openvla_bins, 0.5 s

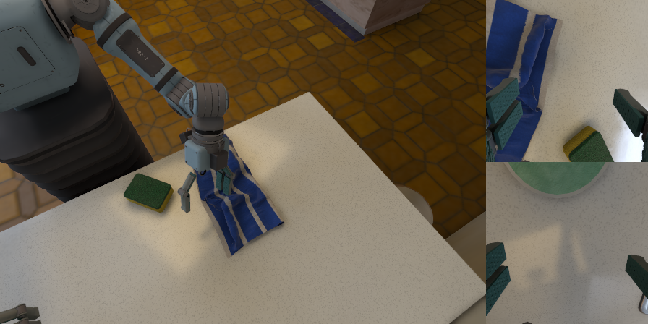R -445 330 509, 1 49 87, -85 46 -25, 120. L -86 81 640, -10 86 51, -69 31 -66, 99. Camera 678, -1 -49 -87

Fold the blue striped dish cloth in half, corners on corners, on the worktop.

128 128 128 128 128 128 255 143 158 128 150 186 146 166
